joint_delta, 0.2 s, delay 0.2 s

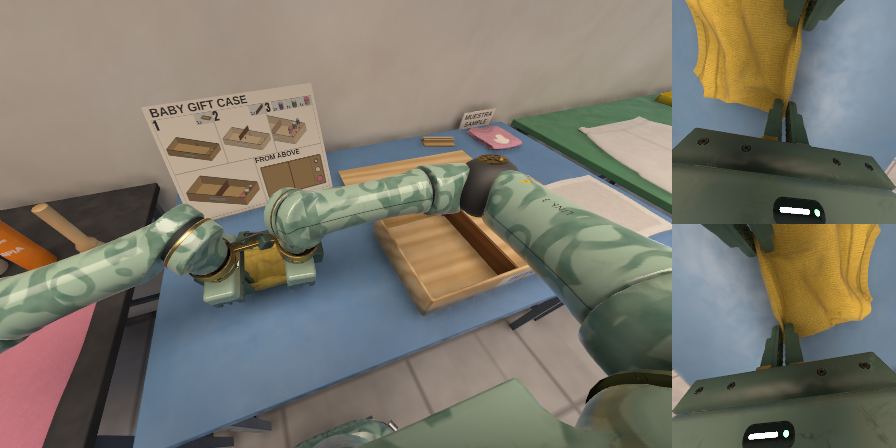R joints 85 22 -90 112 96 -102 35, 444 -24 49, 17 10 -98, 98 -8 16, 6. L joints 77 32 -80 116 -151 105 132, 449 76 48, 16 -13 -98, -98 9 -17, 7. Torso joints 262. Base. Head -18 48. Camera 173 -24 495, 64 -21 -74, -31 -95 0

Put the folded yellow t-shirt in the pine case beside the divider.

R555497519480591477491502 L553488524479553545467501 B500500500
